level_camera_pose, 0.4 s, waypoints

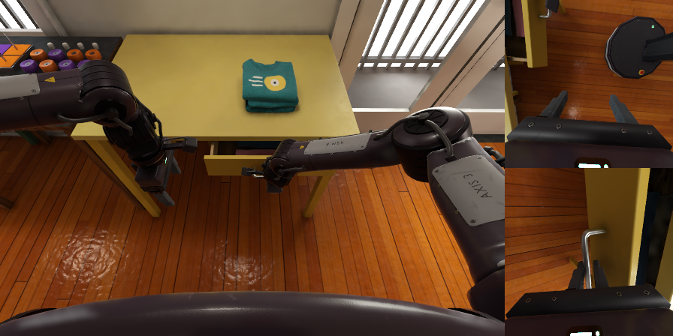R 69 726 449, 0 87 49, -1 -49 87, 16. L -197 517 292, 7 100 0, 0 0 -100, 80. Base. Head 0 56. Camera 1419, 0 83 55, 100 0 0
R517681362500587549499451587016 L451629323507600500500500400080 B500500500 E500500

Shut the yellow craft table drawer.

R517681371500587549499451587015 B501500500
